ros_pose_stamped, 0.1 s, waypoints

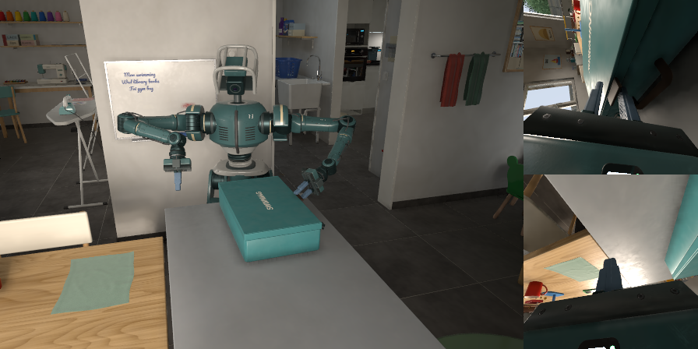R 453 -226 932, 53 6 -85, -11 99 0, 0. L 444 281 895, 61 -69 -40, -12 41 -90, 28. Base. Camera 1889 144 1550, -93 -1 -36, -1 100 0
right_pose: {position: {x: 0.4532, y: -0.2258, z: 0.9323}, orientation: {x: -0.054, y: 0.959, z: 0.017, w: 0.277}}
right_gripper: {position: 0.0000}
left_pose: {position: {x: 0.4436, y: 0.2808, z: 0.8945}, orientation: {x: -0.225, y: 0.805, z: -0.494, w: 0.242}}
left_gripper: {position: 0.0284}
base: {forward: 0.0000, left: 0.0000, turn_left: 0.000}

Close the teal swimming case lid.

right_pose: {position: {x: 0.4531, y: -0.2259, z: 0.9328}, orientation: {x: -0.052, y: 0.961, z: 0.016, w: 0.271}}
left_pose: {position: {x: 0.4420, y: 0.2813, z: 0.8864}, orientation: {x: -0.233, y: 0.805, z: -0.492, w: 0.233}}
base: {forward: -0.0005, left: 0.0000, turn_left: 0.000}
